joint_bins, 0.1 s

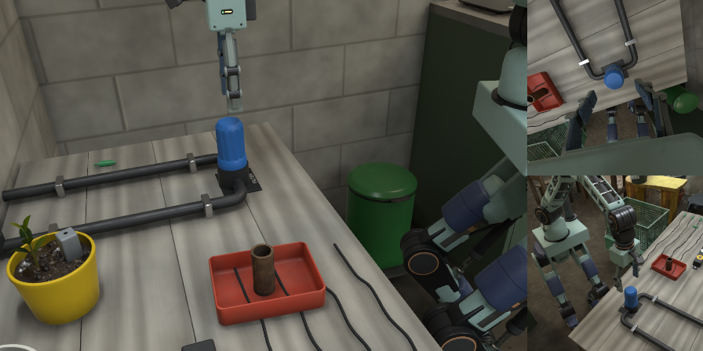R joints -26 39 -29 73 19 73 163, 605 80 188, 0 0 -100, 22 -98 0, 85. Torso joints 282. Base. Camera 500 890 497, 6 -86 -51, -100 -4 -5

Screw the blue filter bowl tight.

125 119 126 140 125 124 127 157 128 128 128 128
